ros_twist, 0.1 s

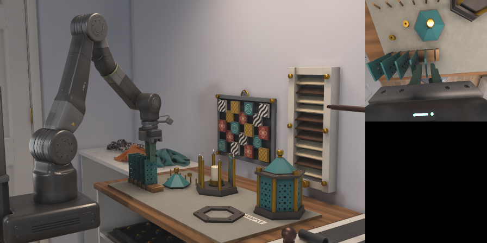R 467 77 959, 0 0 -100, 1 -100 0, 22. Base. Camera -364 -1486 1325, 53 84 -12, 85 -53 -1

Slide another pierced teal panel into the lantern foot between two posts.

twist: {linear: {x: -0.002, y: -0.002, z: -0.039}, angular: {x: 0.00, y: 0.00, z: 0.00}}
gripper: {position: 0.022}
cmd_vel: {linear: {x: 0.000, y: 0.000}, angular: {z: 0.00}}
